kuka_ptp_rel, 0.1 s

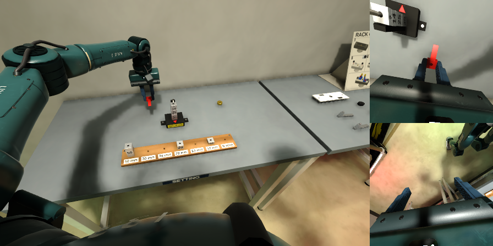R joints 125 -3 62 118 46 95 54, 133 -480 361, 0 0 -100, 0 100 0, 110. L joints 92 37 -103 52 -81 81 -137, 604 346 98, 1 0 -100, -49 87 -1, 23. Torso joints 420. Base. Head 18 44. Camera 107 25 501, 68 22 -70, 30 -95 0

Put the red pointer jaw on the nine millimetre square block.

L: PTP_REL {A1 1.60, A2 -0.22, A3 0.38, A4 1.93, A5 0.09, A6 1.53, A7 2.14}
L: GRIP(0.0)
